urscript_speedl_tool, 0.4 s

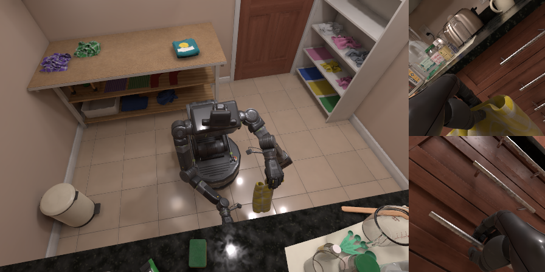R 123 1354 245, 19 44 -88, 9 -90 -43, 14, tips 16 36 123, 21 62 125, 4 67 125, -12 66 122, -28 68 109. L 291 1026 439, 5 93 -37, -14 37 92, 0, tips 16 -38 125, 19 -53 126, 4 -53 125, -12 -46 121, -28 -49 109. Base. Camera 1863, -3 80 60, 100 4 0

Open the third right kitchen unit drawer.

speedl(in_tool([0.000, 0.000, 0.000, 0.00, 0.00, 0.00]), a=5) # right
rq_move(221) # right
set_thumb([-0.003, -0.007, 0.005]) # right
set_index([0.000, -0.002, 0.001]) # right
set_middle([0.000, -0.010, 0.001]) # right
set_ring([0.000, -0.010, 0.000]) # right
set_little([0.002, -0.012, 0.000]) # right
speedl(in_tool([0.000, 0.000, 0.000, 0.00, 0.00, 0.00]), a=5) # left
rq_move(255) # left
set_thumb([0.000, 0.000, 0.000]) # left
set_index([0.000, 0.000, 0.000]) # left
set_middle([0.000, 0.000, 0.000]) # left
set_ring([0.000, 0.000, 0.000]) # left
set_little([0.000, 0.000, 0.000]) # left
set_base([0.000, 0.000, 0.000])
